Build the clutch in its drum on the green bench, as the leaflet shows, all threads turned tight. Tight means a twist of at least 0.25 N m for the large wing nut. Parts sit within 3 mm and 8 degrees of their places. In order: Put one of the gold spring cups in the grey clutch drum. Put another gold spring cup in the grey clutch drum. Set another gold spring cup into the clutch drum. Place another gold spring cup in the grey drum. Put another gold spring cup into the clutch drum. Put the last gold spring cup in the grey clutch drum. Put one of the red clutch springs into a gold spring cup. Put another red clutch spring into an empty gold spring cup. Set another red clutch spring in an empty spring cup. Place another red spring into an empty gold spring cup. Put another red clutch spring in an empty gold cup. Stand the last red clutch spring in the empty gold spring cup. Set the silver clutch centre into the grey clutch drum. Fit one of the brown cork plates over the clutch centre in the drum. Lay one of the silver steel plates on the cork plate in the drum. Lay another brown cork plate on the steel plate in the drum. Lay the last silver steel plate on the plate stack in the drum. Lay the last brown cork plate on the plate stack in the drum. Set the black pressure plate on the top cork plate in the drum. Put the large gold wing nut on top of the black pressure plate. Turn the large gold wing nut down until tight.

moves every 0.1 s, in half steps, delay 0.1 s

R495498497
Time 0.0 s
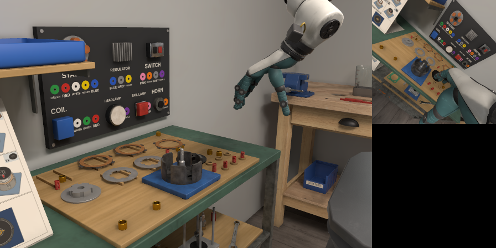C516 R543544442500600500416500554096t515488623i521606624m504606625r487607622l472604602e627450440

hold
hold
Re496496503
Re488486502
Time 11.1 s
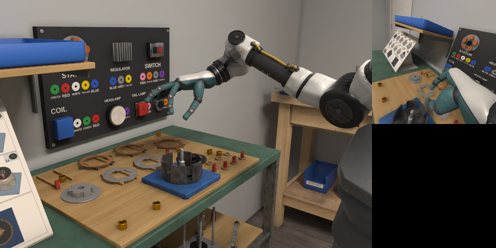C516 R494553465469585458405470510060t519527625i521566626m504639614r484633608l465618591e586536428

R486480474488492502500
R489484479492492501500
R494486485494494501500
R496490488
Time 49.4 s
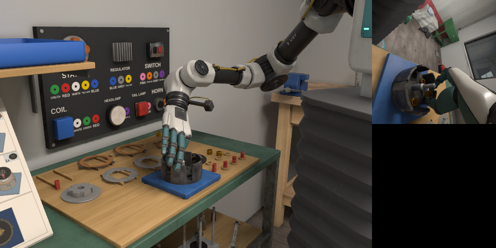C516 R489584452462591482534495406053t519531624i521558625m504639614r484634608l465618591e567535518

hold
R502498498
hold
R502504498502500500500
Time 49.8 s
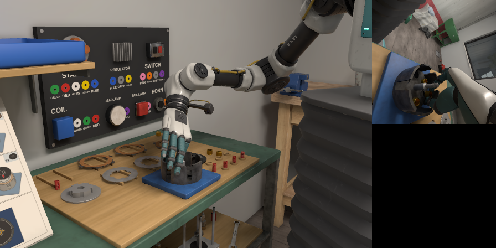C516 R489584452462591482534495406053t519531624i521558625m504639614r484634608l465618591e567536518

R504514499
R504518499
R502518498500502502500
R500512498
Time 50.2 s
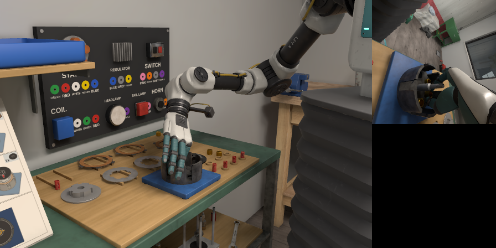C516 R489588453461591483533496406053t519531624i521559625m504639614r484634608l465618591e568538516

R502504498502500500500
R502502500
Rt503503500i500499500
Rt506507500
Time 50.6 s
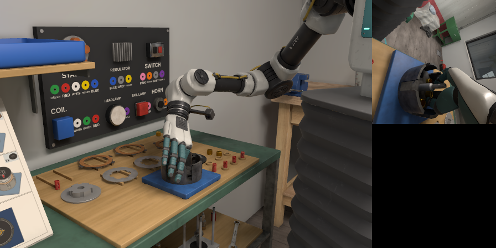C516 R489588452461591483533497406053t518531624i521559625m504639614r484634608l465618591e569539516

Rt505497501i500504500
Rt505494500i499504500
Rt505492499i499504500
Rt506494499i499504500
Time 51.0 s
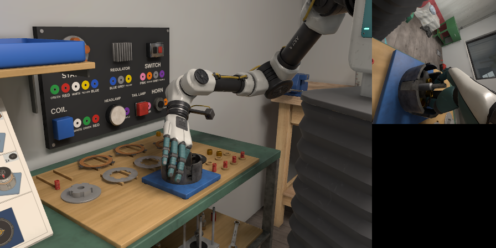C516 R489588452461591483533497406057t519529624i520563626m504639614r484634608l465618591e569539515

Rt505493499i500504500
Ri501502500
Rt502496501
Rt500499503
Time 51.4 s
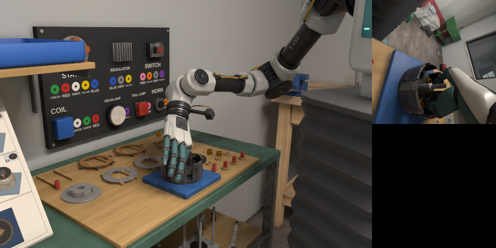C516 R489588452461591483533497406062t521525623i521566626m504639614r484634608l465618591e569539515

Rt498503502i501500499
Rt497503502i500500499
Rt497507500
Rt498509498
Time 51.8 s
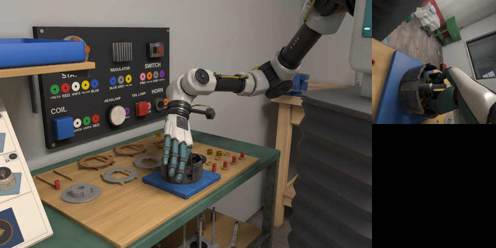C516 R489588453461591484533497406058t517529625i521566625m504639614r484634608l465618591e569539516

Rt500503499i500500501
Rt503494500i500499501
R500492498t506491500i500498501
R500472498t507491500i500500501
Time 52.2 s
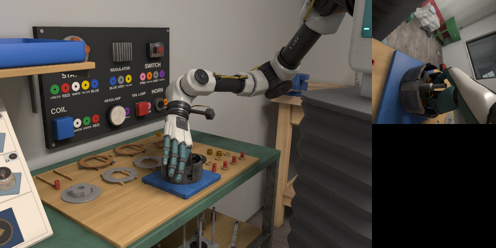C516 R489588453461591483533497406059t519528625i521565625m504639614r484634608l465618591e569538516

R499448496t504495500i500501500
R499426496t499501500
R500420498t497503500
R502434498
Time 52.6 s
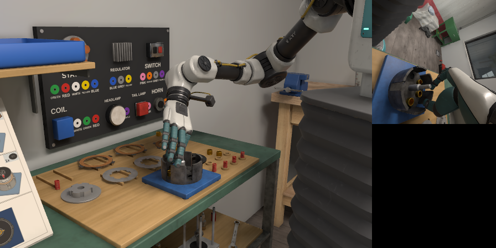C516 R489575453461591483533497406062t521525624i521566625m504639614r484634608l465618591e564527525

R501458496t499502500
R501480496
R499492496
hold
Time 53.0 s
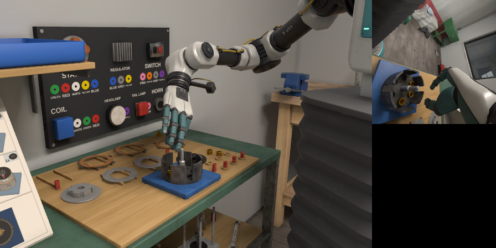C516 R489569453461591483533497406060t520527624i521566625m504639614r484634608l465618591e562520528

hold
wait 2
B496498499
B487493496
B478487493
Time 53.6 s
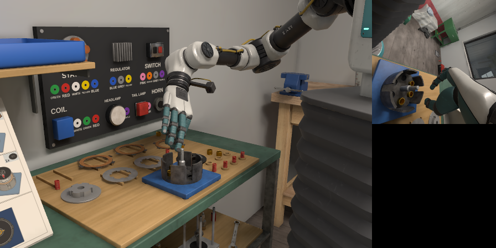C516 R490569453462591484533497406060t520527624i521566625m504639614r484634608l465618591e564521530

B472484491
B471483491
B475486492
B483491495
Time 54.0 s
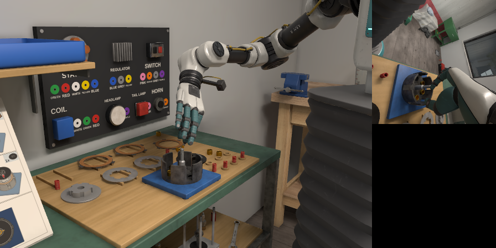C516 R500569469461591484531497405060t520527624i521566625m504639614r484634608l465618591e576520542

hold
hold
hold
hold
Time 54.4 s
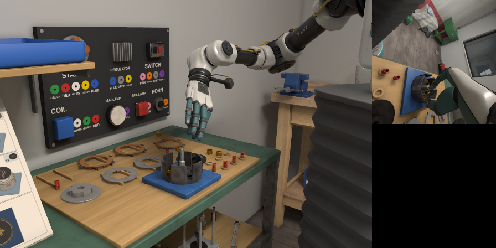C516 R502569470461591485530497405060t520527624i521566625m504639614r484634608l465618591e577522542

hold
hold
hold
hold
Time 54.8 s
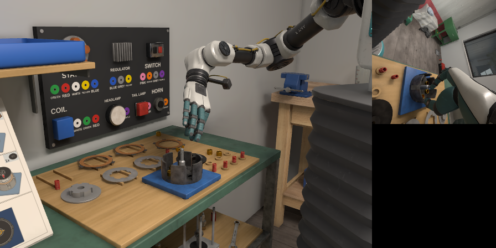C516 R502569471461591484530497405060t520527624i521566625m504639614r484634608l465618591e577520543

hold
hold
R500500498
R508504511503504491500
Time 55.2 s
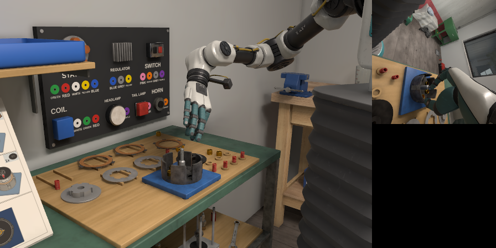C516 R502569470461591485530497405060t520527624i521566625m504639614r484634608l465618591e577521543

R516510524505506481500
R523518533508508473500
R526522541509510468500
R529524544509512464500
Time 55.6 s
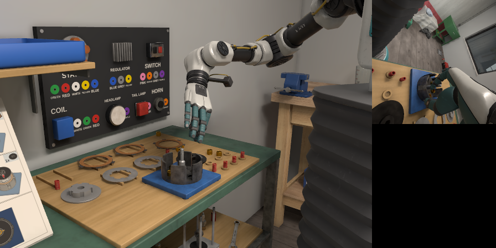C516 R506573477474596490525497403060t520527624i521566625m504639614r484634608l465618591e576516546

R531526546509512464500
R531526546509512464500
R529526546507512465500
R529526546507512463500
